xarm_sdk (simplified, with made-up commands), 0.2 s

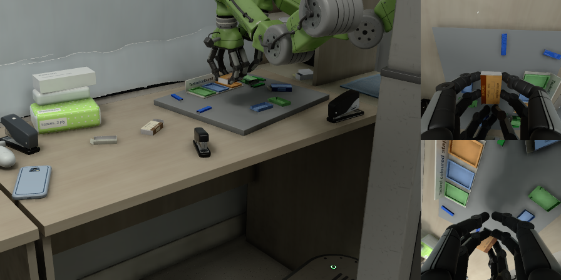R 449 -10 120, 14 23 -96, -89 -40 -23, 3, tips 18 -10 146, 18 9 147, -18 9 147, -18 -10 146. L 441 61 113, 0 -7 -100, 100 0 0, 32, tips 18 24 146, 18 -23 146, -18 -24 146, -18 24 146. Base. Camera -645 1334 625, 62 -68 -39, -74 -67 1
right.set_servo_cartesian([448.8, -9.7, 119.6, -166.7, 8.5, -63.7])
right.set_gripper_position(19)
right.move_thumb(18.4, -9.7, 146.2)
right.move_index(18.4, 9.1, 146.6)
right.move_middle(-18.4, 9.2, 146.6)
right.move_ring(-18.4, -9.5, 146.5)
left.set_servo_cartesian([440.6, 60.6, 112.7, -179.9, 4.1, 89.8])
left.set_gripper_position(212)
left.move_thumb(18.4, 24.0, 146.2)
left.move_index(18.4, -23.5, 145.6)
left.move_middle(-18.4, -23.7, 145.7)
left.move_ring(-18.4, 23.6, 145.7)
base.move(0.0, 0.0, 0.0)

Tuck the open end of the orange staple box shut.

right.set_servo_cartesian([449.0, -9.5, 119.4, -166.8, 8.5, -63.7])
right.set_gripper_position(20)
right.move_thumb(18.4, -9.8, 146.2)
right.move_index(18.4, 9.4, 146.7)
right.move_middle(-18.4, 9.4, 146.7)
right.move_ring(-18.4, -9.8, 146.6)
left.set_servo_cartesian([440.8, 60.8, 112.6, -179.9, 4.1, 89.8])
left.set_gripper_position(113)
left.move_thumb(18.4, 16.9, 144.2)
left.move_index(18.4, -12.1, 142.4)
left.move_middle(-18.4, -9.9, 140.8)
left.move_ring(-18.4, 11.4, 141.7)
